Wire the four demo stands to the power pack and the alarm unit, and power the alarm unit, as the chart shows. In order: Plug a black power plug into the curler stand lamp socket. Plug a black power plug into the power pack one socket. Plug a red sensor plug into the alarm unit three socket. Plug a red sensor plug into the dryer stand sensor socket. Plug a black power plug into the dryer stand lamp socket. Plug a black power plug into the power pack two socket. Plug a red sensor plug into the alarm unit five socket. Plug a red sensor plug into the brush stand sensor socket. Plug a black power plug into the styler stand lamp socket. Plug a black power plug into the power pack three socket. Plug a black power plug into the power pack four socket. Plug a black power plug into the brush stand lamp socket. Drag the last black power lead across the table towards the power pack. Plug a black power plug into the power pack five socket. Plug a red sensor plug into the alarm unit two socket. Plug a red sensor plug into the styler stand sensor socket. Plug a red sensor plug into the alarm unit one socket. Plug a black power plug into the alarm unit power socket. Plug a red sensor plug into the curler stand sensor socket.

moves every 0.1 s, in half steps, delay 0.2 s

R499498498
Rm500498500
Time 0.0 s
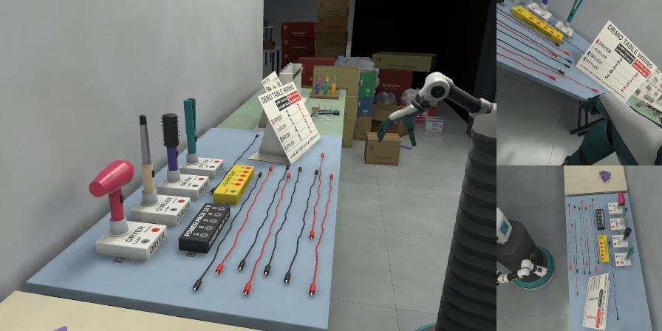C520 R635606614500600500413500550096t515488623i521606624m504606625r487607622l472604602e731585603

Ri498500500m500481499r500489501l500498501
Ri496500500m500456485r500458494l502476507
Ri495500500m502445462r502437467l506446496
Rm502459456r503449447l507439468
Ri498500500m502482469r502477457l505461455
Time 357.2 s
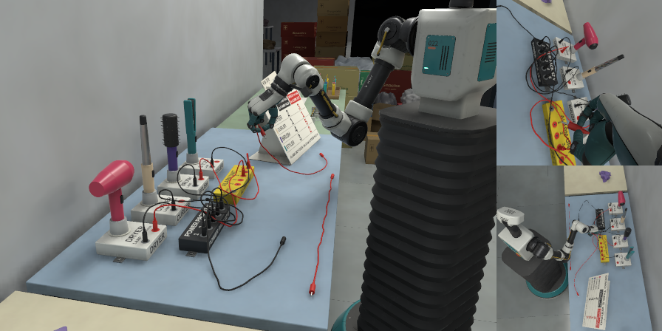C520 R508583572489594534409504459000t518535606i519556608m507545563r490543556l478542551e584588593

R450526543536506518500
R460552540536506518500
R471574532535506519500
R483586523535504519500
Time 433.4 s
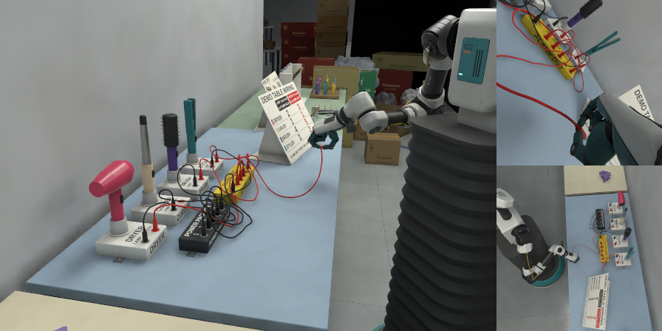C520 R564609607498594534404488527002t517534607i518557608m507545562r490543556l478542551e661577621

R416442468473520521500
R416452468474518522500
R413460468474518522500
R413468468474520522500t502508496i502493495
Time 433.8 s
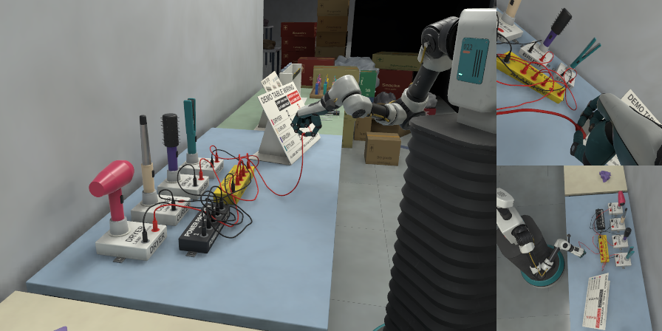C520 R545595600485598514413480545002t517534607i518557608m507545562r490543556l478542551e640583616

R413474468474518522500t502507497i502493496
R416480468476516521500
R436486476482512516500t501509496i501491495
R469492486490508507500t501510495i501490494
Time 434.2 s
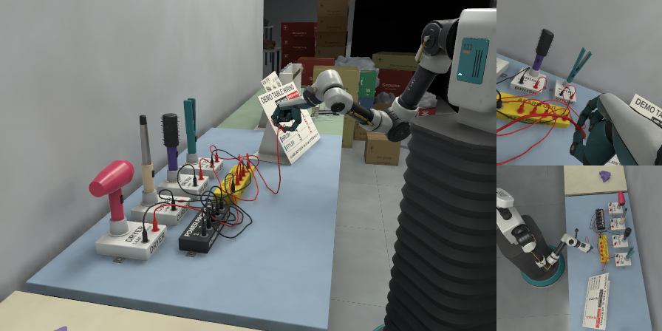C520 R526590594472596499423478559002t518534607i520557608m507545562r490543556l478542551e626588601

R495496496497502502500t501512494i501489493
Rt501508496i501492495
Rt501507497i502493496
hold
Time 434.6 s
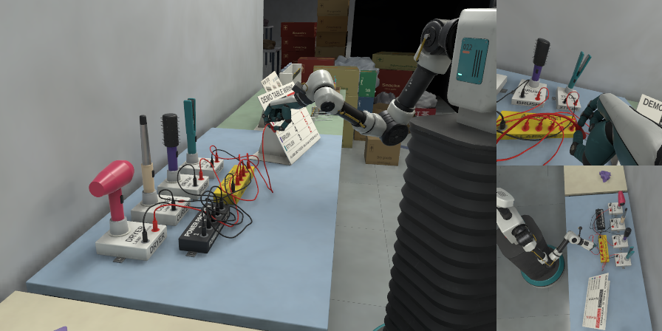C520 R522589592468595495425478563002t518534607i518557608m507545562r490543556l478542551e623589598

hold
R503498498
hold
hold
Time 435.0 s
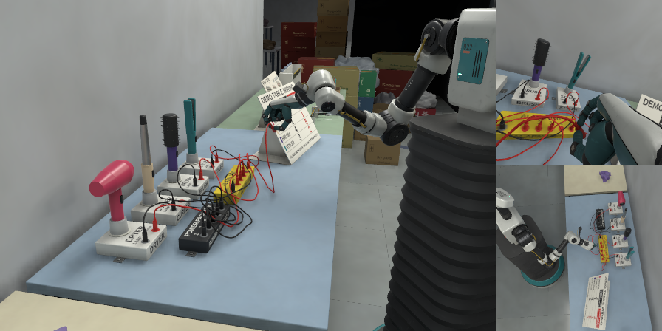C520 R522589592468595495425478563002t518534607i520557608m507545562r490543556l478542551e623589598

hold
B503498505
B511492519
B521486536
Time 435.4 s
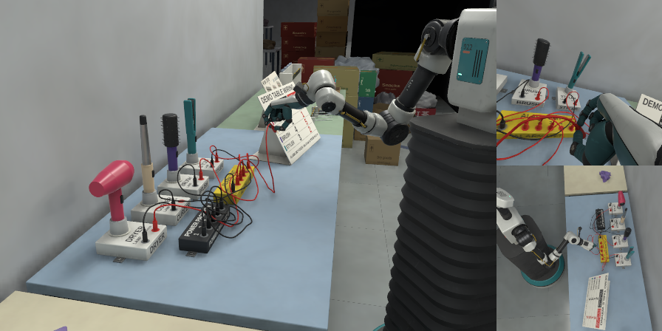C520 R522589592468595495425478562002t518534607i520557608m507545562r490543556l478542551e623589599

B529481549
R487504500 B530480551
B525483542
B515490525
